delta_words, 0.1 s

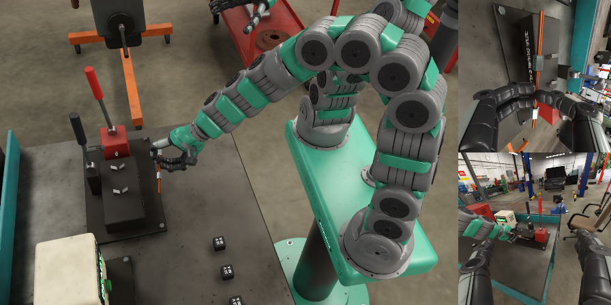R 32 604 1016, -76 27 -59, -60 5 80, 126, tips 0 -75 146, 12 74 147, -12 74 147. L -146 848 698, -68 73 -10, -72 -69 -7, 0, tips 0 9 130, 12 -6 130, -12 -6 130. Camera 961, 3 75 66, 100 -5 0

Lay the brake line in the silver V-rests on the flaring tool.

R right 0 tipaway 0 L left 28 down 1 near 8 tipaway 3 ccw 6 tipright 3 open 1t500492495i500506496m500506496
